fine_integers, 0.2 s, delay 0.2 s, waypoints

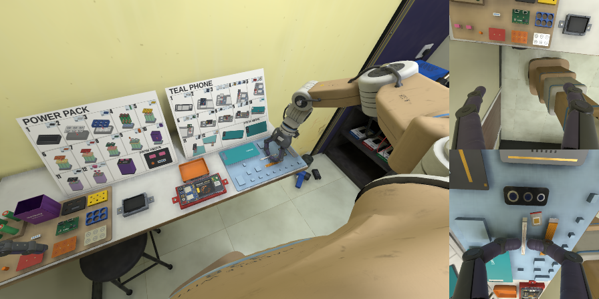R 390 -443 12, 4 30 -95, -99 14 0, 8, tips 0 -13 130, 0 12 130. L 329 307 236, 0 0 -100, 0 -100 0, 126, tips 0 75 146, 0 -74 147. Base. Head -30 50. Camera 85 -40 619, 55 -33 -77, -51 -86 0
39017,-44251,1204,-18916,21863,2996,768,0,-1259,12993,0,1169,13048,32867,30702,23568,-31413,-2,39,12610,0,7456,14602,0,-7404,14655,0,0,0,-5315,8683

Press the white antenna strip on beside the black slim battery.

39063,-44297,1270,-18988,21813,2923,0,0,-570,12997,0,480,13063,32863,30747,23556,-31422,0,21,12610,0,7456,14602,0,-7404,14655,37,51,1,-5309,8679
